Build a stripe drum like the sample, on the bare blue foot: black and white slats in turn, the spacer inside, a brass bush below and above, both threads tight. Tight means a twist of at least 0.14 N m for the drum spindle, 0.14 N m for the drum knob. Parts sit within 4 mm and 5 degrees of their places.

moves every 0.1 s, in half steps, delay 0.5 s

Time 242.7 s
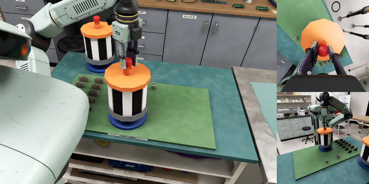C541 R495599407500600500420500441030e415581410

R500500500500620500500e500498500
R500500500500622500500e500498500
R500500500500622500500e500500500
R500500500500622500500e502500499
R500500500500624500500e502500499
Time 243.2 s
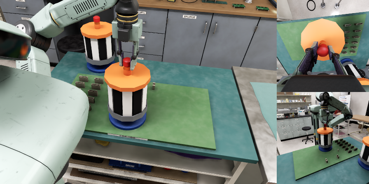C541 R495599407500600500411500546030e415581410

R500500500500620500500e500498500
R500500500500620500500e500498500
R500500500500620500500e500500500
R500500500500622500500e502500499
R500500500500622500500e502500499
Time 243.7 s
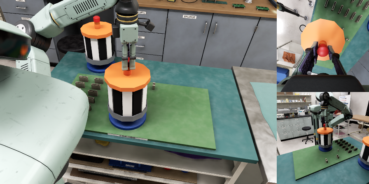C541 R495599407500600500502500600030e415581410

R500500500500620500500e500498500
R500500500500622500500e500498500
R500500500500622500500e500500500
R500500500500620500500e500500500
R500500500500624500500e500500500
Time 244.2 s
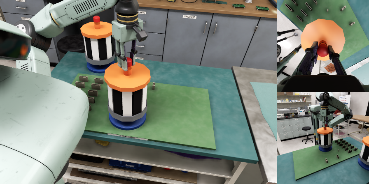C541 R495599407500600500590500543030e415581410

R500500500500622500500e500500500
R500500500500610500500e500500500
R500500500500584500500e500500500
R500500500500554500500e499500498
R500500500500524500500
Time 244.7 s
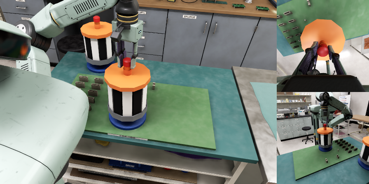C541 R495599407500600500579500439030e415581411

hold
hold
R500500500500500500512
hold
hold
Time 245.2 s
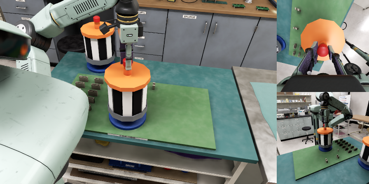C541 R495599407500600500514500401030e416581410

hold
R500500500500494500500
R500500500500464500500e497496497
R500500500500432500500
R500500500500404500500e483466471
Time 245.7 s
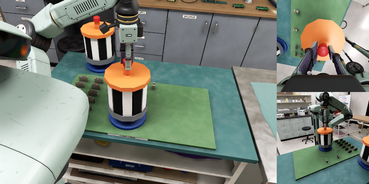C541 R495599407500600500513500401039e416581411

R500500500500386500500e487474475
R500500500500380500500e495490489
R501500502500376500500e499498498
R501498502500378500500e498500501
R500500500500378500500e499502503
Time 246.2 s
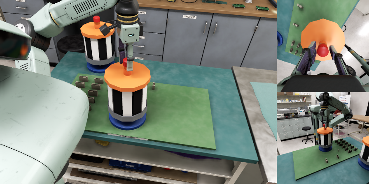C541 R495599407500600500546500411042e414577407

R500500500500380500500e498502501
R500500500500380500500e500502500
R500500500500378500500e500502500
R500500500500380500500e500500500
R500500500500378500500e500500500
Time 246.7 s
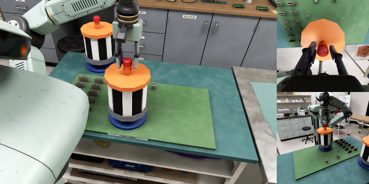C541 R495599407500600500600500501042e413576406

R500500500500376500500e500500500
R498500501500380500500e500500500
R498500501501378502500e501500502
R500500500501376502500e501500502
R502500499500376500500e500500500
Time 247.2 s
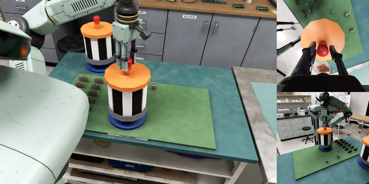C541 R495599407500600500544500590042e413576406

R500500500500378500500e500502500
R498500501500380500500e500502500
R500500500500380500500e500500500
R500500500500378500500e500500500
R500500500501378502500e501500502
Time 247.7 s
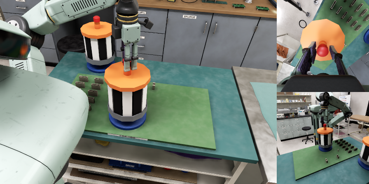C541 R495599407500600500439500579042e413576406

R500500500501378502500e501500502
R502500499500376500500e500500500
R500500500500384500500e500502500
R500500500500402500500e500502500
R500500500500430500460e500500500
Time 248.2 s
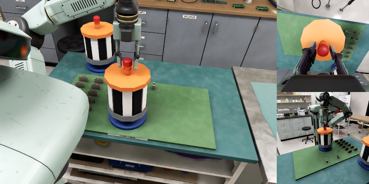C541 R495599407500600500402500482042e413576406

R500500500500462500460
R500500500500486500460
hold
R500500500
hold
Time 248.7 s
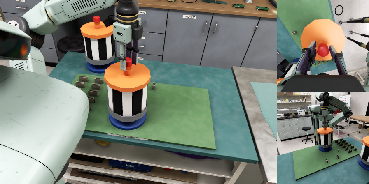C541 R495599407500600500462500407042e413576406

R500500500500506500500
R500500500500536500500e512522521
R500500500500568500500
R500500500500596500500e517530528
R500500500500612500500e507512512
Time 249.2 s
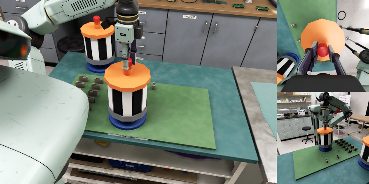C541 R495599407500600500473500404030e413576405

R500500500500622500500e501502502
R500500500500622500500e500500500
R500500500500624500500e500500500
R500500500500620500500e500500500
R500500500500624500500e499498498
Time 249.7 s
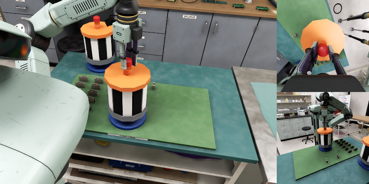C541 R495599407500600500427500432030e415581411

R501500502500624500500e499498498
R500500500500622500500e500500500
R500500500500620500500e500500500
R500500500500620500500e500500500
R500500500500622500500e500500500
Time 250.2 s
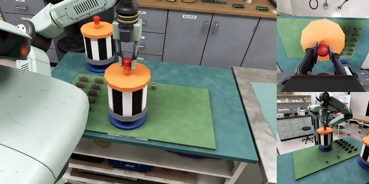C541 R495599407500600500406500535030e415581411

R500500500500624500500e500500500
R500500500500624500500e500500500
R500500500500624500500e503500501
R500500500500622500500e502498499
R500500500500622500500e502498499
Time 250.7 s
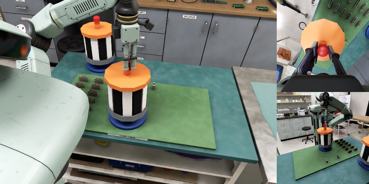C541 R495599407500600500489500599030e415581411

R500500500500620500500e502498499
R500500500500624500500e502498499
R500500500500620500500e502498499
R500500500500622500500e503500501
R500500500500624500500e503500501
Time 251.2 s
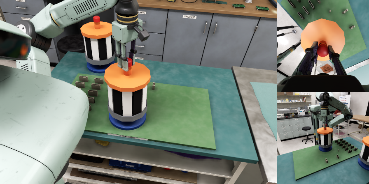C541 R495599407500600500585500553030e415582411

R500500500500622500500e500498500
R500500500500616500500e499498498
R500500500500596500500e499498498
R500500500500572500500e500500500
R500500500500540500500
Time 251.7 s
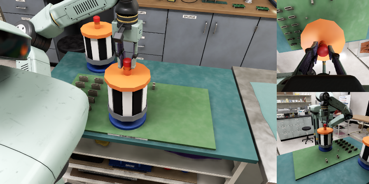C541 R495599407500600500585500447030e415582411

hold
hold
R500500500500500500512
hold
hold
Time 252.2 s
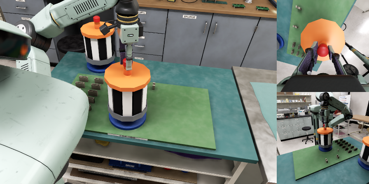C541 R495599407500600500516500401030e416582411

hold
hold
hold
R500500500500494500500
R500500500500468500500
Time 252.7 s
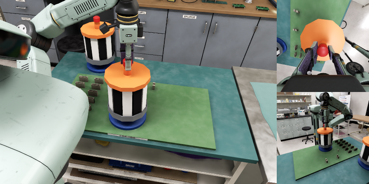C541 R495599406500600500513500401037e416582411

R500500500500436500500e493486488
R500500500500410500500
R500500500500392500500e486472473
R500498500501386502500e492482482
R500500500500388500500e498496496
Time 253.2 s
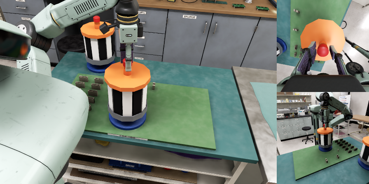C541 R495599407500600500518500402042e415581410

R501500502500388500500e498500501
R500500500500386500500e498500501
R500500500500384500500e500500500
R500500500500386500500e500502500
R500500500500386500500e500502500
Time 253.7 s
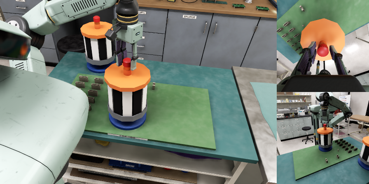C541 R495599407500600500588500452042e413576406

R500500500500390500500e500500500
R500500500500408500500e500500500
R500500500501434502460e501500502
R500500500500464500460
R500500500500488500460
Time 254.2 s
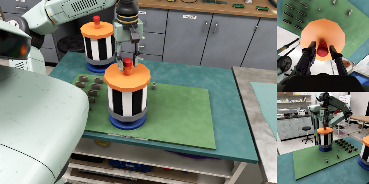C541 R495599407500600500586500551042e413576406

R498500501500498500500
hold
hold
R500500500500506500500
R500500500500532500500
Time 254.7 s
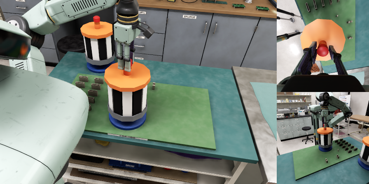C541 R495599407500600500540500592031e413576406

R500500500500564500500
R500500500500590500500e519532529
R501500502500606500500e510516513
R500500500500614500500e503504503
R500500500500614500500e500500500
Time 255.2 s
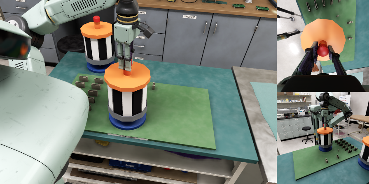C541 R495599407500600500544500590030e413577407

R501500502500614500500e500498500
R501500502500614500500e499498498
R501500502500616500500e499500498
R501500502500614500500e500500500
R500500500500614500500e500500500
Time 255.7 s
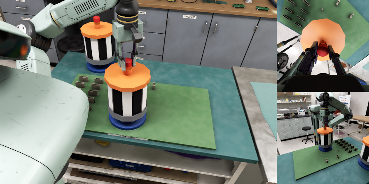C541 R495599407500600500597500522030e416582411

R500500500500612500500e500500500
R500500500500596500500e500500500
R501500502500568500500e500500500
R500500500500538500500
R500500500
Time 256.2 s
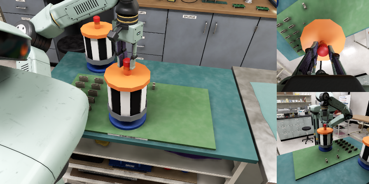C541 R495599407500600500570500428030e415581411

hold
hold
R500500500500502500525
hold
hold
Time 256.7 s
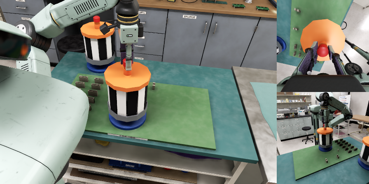C541 R495599407500600500515500401030e416582411

hold
hold
hold
R496500500500500500525
R486498498e486496493
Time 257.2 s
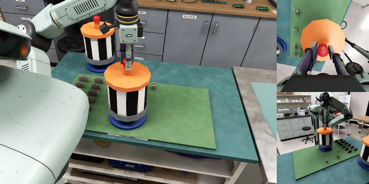C541 R495599407500600500514500401039e416582411

R468498497e468494486
R448496492e448496477
R428496490e431498467
R414496488e415498457
R405496487e408498445
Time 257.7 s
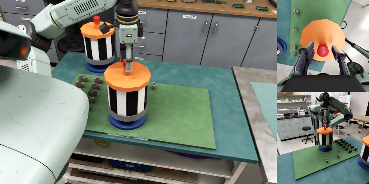C541 R494599407500600500514500401058e414582410

R410500485e415502441
R442502488e447504460
R481500496
hold
hold
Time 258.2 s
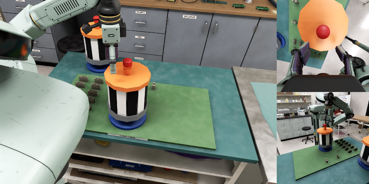C541 R477599404501600500514500401080e395581401

hold
R496500491500494500500
R490500478500486500500e490500493
R481500458500472500500e481498482
R476500441500460500500e474500476
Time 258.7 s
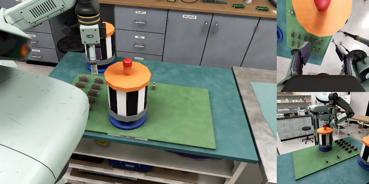C541 R467599402500600500514500401080e388582396

R472500432500456500500e471498469
R472500432500456500500e469492459
R476500441498462501500e475496467
R482500453498470501500e486502484
R487500471498478501500e490504491
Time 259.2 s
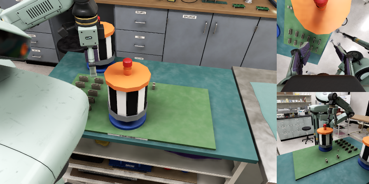C541 R464599396500600500528500404080e385581392

R492500482498486501500
hold
hold
R500500500
hold
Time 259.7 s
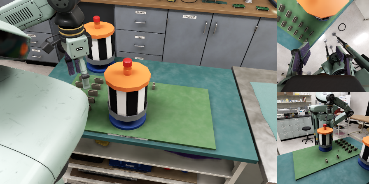C541 R458599381500600501559501419080e379581385

hold
hold
hold
hold
hold
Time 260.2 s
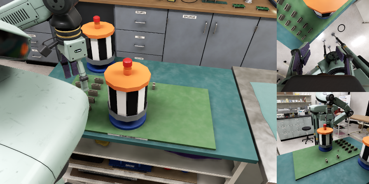C541 R457599379500600500562500421080e379581385

hold
hold
hold
hold
hold
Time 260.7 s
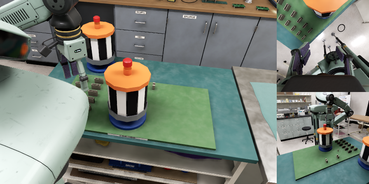C541 R457599379500600500562500421080e379581385

hold
hold
hold
hold
hold
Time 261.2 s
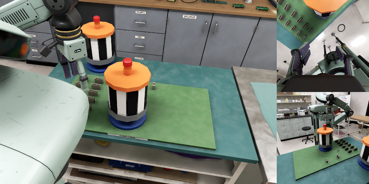C541 R457599379500600500562500421080e379581385

done
